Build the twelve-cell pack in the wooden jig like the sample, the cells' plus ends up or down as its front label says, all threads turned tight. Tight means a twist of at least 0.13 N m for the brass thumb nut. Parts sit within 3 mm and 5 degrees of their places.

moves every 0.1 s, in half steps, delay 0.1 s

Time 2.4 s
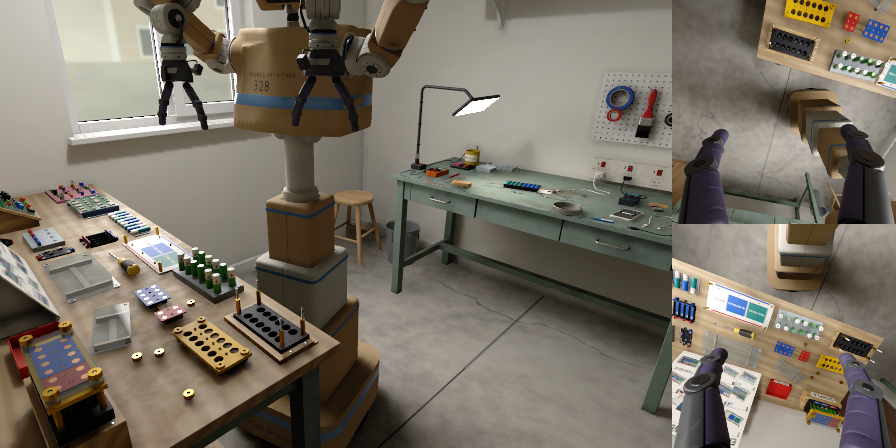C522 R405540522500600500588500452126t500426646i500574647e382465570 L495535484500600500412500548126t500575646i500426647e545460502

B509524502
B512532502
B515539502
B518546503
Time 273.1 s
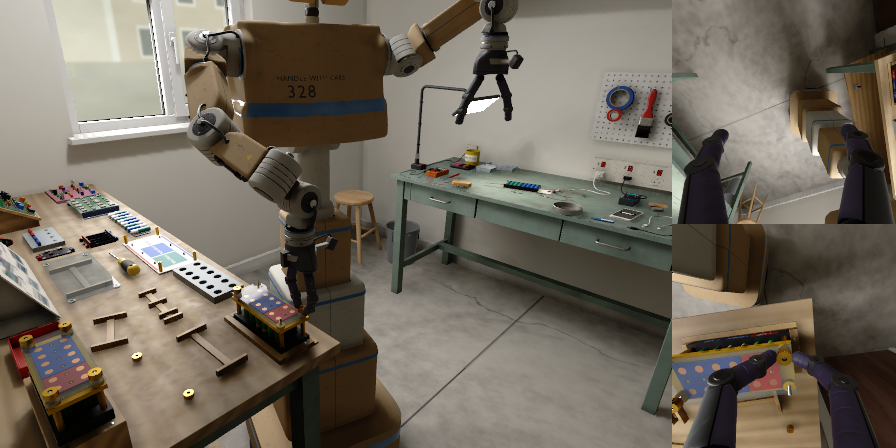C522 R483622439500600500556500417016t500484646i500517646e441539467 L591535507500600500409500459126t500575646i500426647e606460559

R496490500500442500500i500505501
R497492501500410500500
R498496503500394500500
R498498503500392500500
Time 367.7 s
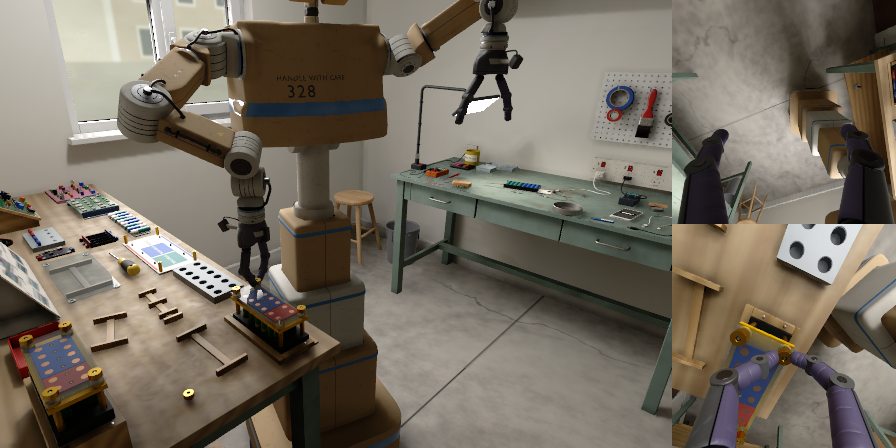C522 R455622469500600500538500592011t500487645i500514645e409526459 L590535507500600500409500459126t500575646i500426647e606460559

Rt500519491i500474487
Rt500507497i500489496
Rt500499500i500501500
Rt500497500i500503500
Rt500496500i500504500
hold
Ri500502500
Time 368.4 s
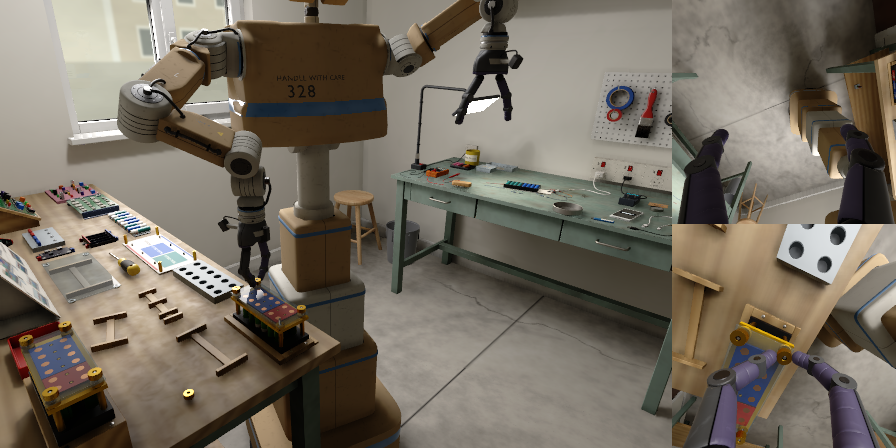C522 R455622469500600500539500592017t500483646i500517646e409526459 L590535507500600500409500459126t500575646i500426647e606460558

Rt500497500i500502500
hold
Ri500502500
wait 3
R498498503500488500500t500504500i500496500
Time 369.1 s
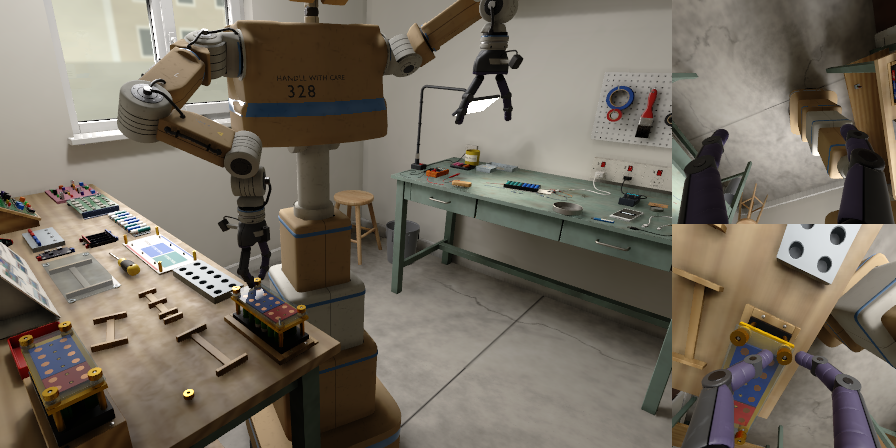C522 R455622469500600500539500592025t500479646i500521646e409526459 L590535507500600500409500459126t500575646i500426647e606460558

R500498504500476500500
R501496503500480500500t500504500
Rt500504500i500496500
R499498502t500504500
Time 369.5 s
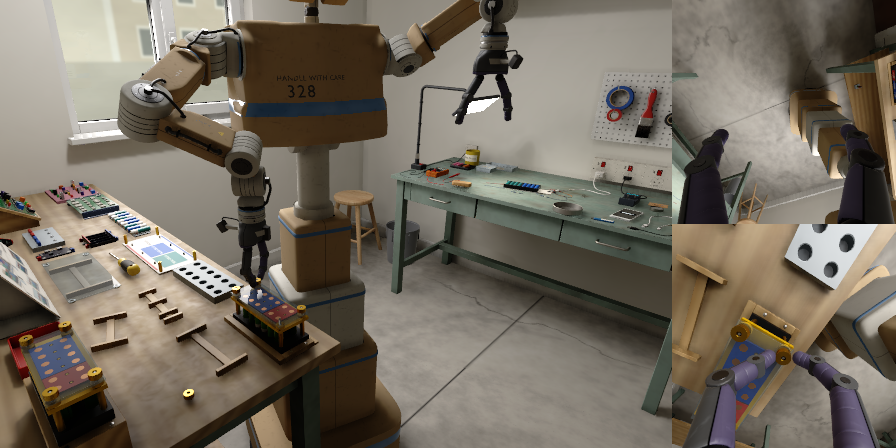C522 R455622469500600500528500596018t500483646i500517646e410526459 L590535507500600500409500459126t500575646i500426647e606460558

Rt500499500i500496500
Rt500504498i500495498
Rt500514494i500482492
Rt500523489i500470484
R499498502500502500500t500525487i500468481
R499496502500514500500i500467481
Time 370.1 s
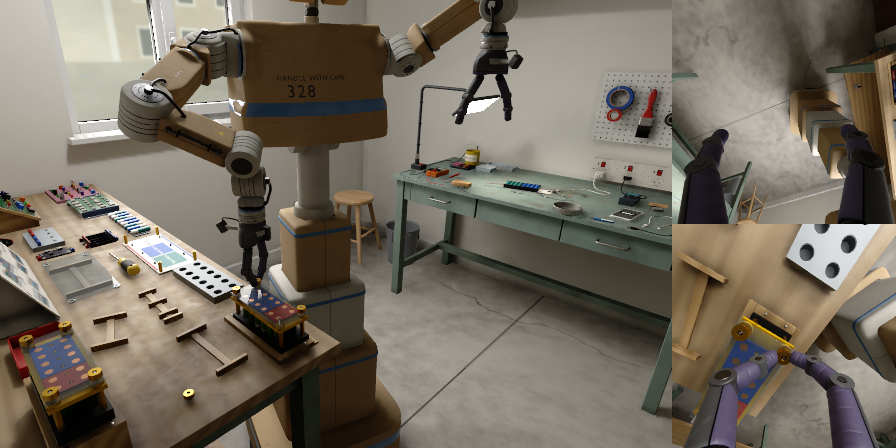C522 R455622469500600500527500596011t500486645i500513645e410526459 L591535507500600500409500459126t500575646i500426647e606460558

R499496502498526499500
R498496503498530499500e503498499
R499496502500528500500
R499496502500518500500
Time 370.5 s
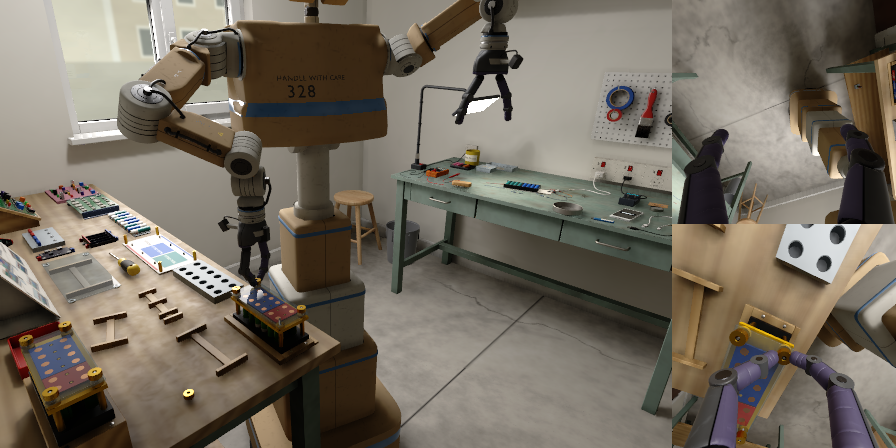C522 R455622469500600499542500591011t500486645i500513645e409526459 L590535507500600500409500459126t500575646i500426647e606460559

hold
R503496499
hold
Rt500516493i500475487
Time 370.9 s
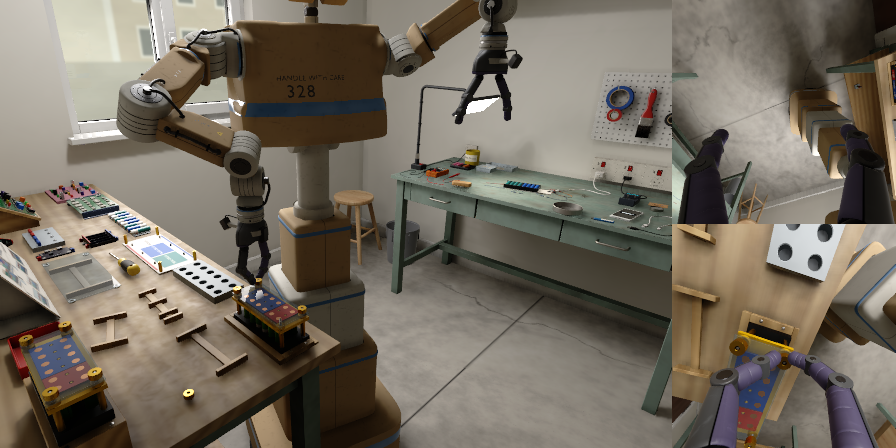C522 R454622469500600500549500587007t500489644i500512645e409526459 L590535508500600500409500459126t500575646i500426647e606460558

R506496499500498500500t500505498i500491497
Rt500499500i500501500
Rt500497500i500503500
R503494499498500499500t500496500i500504500
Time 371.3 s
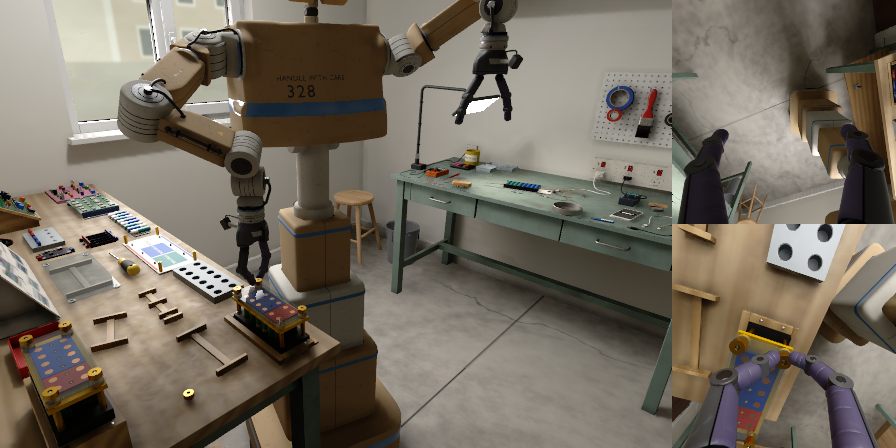C522 R454622469499600500549500587010t500487645i500513646e410526459 L590535507500600500409500459126t500575646i500426647e606460558

R502476501t500493500i500507500
R497460498500498500500t500492501i500507501
R478464482500488500500t500495501
R460480466500476500500i500502501
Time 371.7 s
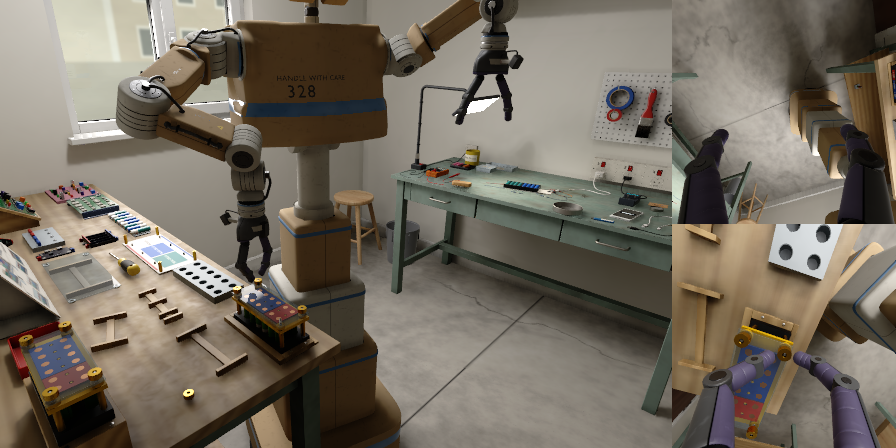C522 R455618468500600500548500588023t500480645i500520646e409523458 L591535507500600500409500459126t500575646i500426647e606460558

R451498458500470500500
R456512461500472500500
R473524476500484500500
R490532494
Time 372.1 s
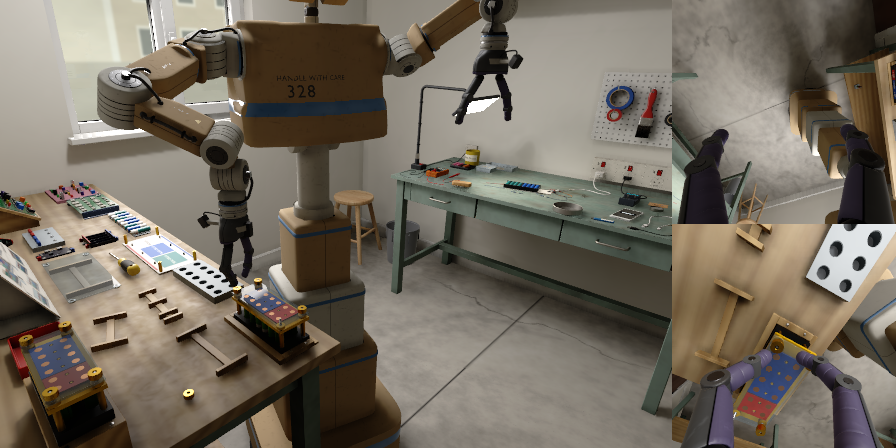C522 R447617461500600500533500594027t500478646i500522647e400520459 L590535507500600500409500459126t500575646i500426647e606460559

R499520502
hold
R499498502
hold
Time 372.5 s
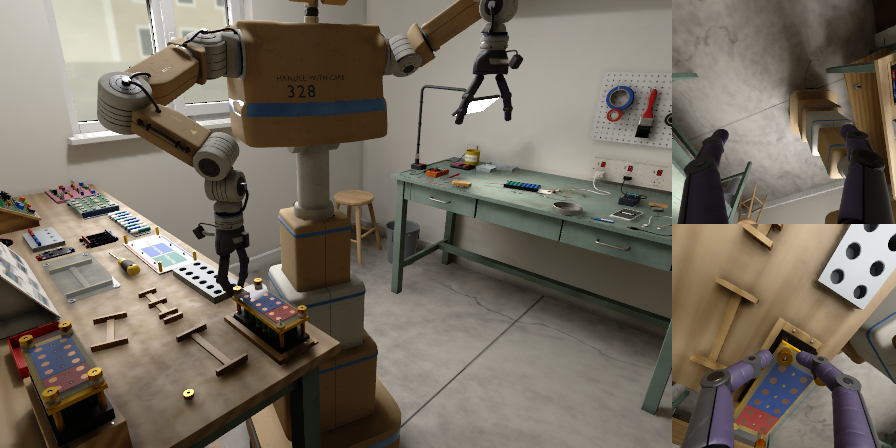C522 R445622459500600500529500596027t500478646i500522647e400522460 L590535507500600500409500459126t500575646i500426647e606460558

hold
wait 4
R502498504
R507498504
hold
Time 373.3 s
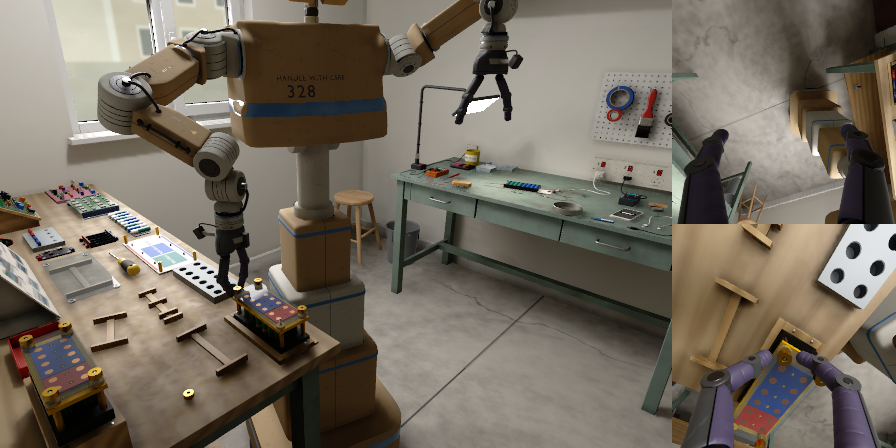C522 R445622459500600500529500596027t500478646i500522647e400522460 L590535507500600500409500459126t500575646i500426647e606460558

hold
hold
R502498501t500504500i500495500
R503498502500498500500
Rt500504500i500495500
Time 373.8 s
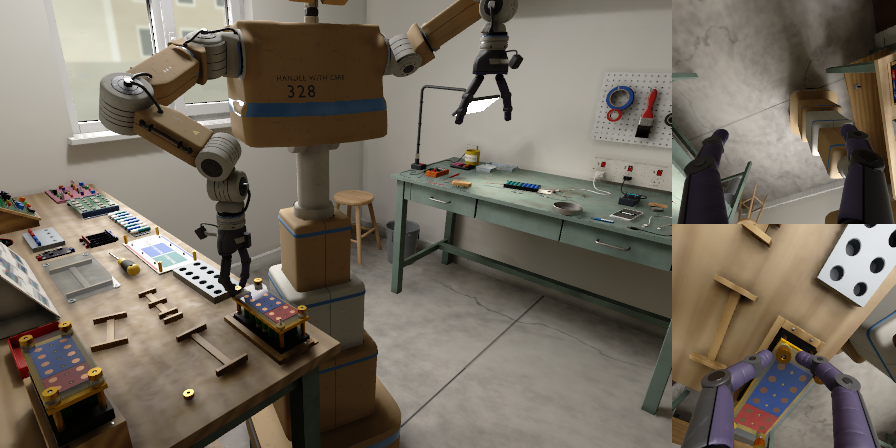C522 R446622459500600500529500596024t500480646i500520647e401522460 L590535507500600500409500459126t500575646i500426647e606460558

Rt500504500i500495500
Rt500504500i500495500
Rt500504500
Rt500505498i500492497
